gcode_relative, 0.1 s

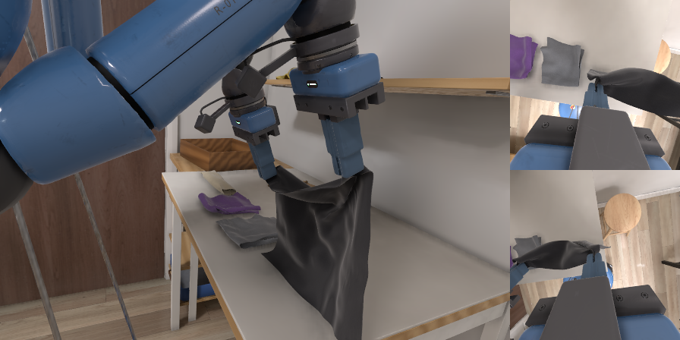R 393 -190 262, 41 -1 -91, -1 -100 1, 2. L 397 22 194, 40 0 -92, 0 -100 0, 3. Base. Camera 134 -460 336, 43 87 -25, 90 -42 8

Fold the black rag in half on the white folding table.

T1 G91 G1 X0.6 Y2.4 Z-0.1 A0.0 B0.0 C0.0 S0.1
T2 G91 G1 X-0.1 Y2.0 Z4.6 A0.0 B0.0 C0.0 S0.0
